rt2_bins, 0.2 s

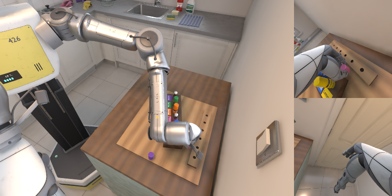R 661 -26 326, 0 0 -100, 100 0 0, 104, tips 9 -10 133, 25 112 135, 7 113 135, -11 113 131. L 720 423 53, 0 0 -100, 10 -100 0, 15, tips 16 -35 134, 26 -67 136, 6 -67 135, -11 -44 64. Base. Camera 843 67 699, -52 44 -73, 64 77 0

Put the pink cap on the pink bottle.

0 128 128 128 128 128 128 0 128 128 128 128 128 128 128 128 128 128 128 128 118 131 157 128 128 119 254 128 128 129 128 128 128 128 128 128 128 128 127 128 128 128
